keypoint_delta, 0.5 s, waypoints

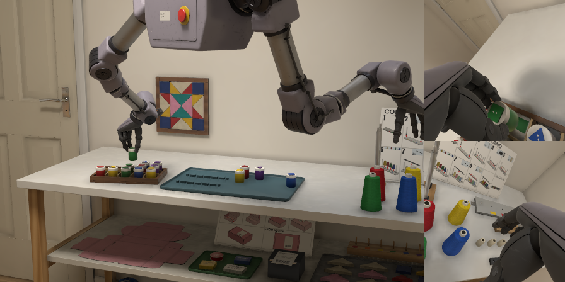R 587 347 1754, 0 100 0, 79 0 61, 96, tips 15 -12 123, 26 105 124, 5 106 125, -16 106 122, -40 102 103. L -315 502 2309, 0 100 0, 70 0 -72, 30, tips 15 -23 124, 22 -69 125, 5 -68 125, -12 -43 56, -28 -40 51. Base. Camera 610, 0 20 98, 100 0 0

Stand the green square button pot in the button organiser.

R500500500 L499525500490501511509501489t501488498i500506499m500505499r500500500l500499500 B500500500
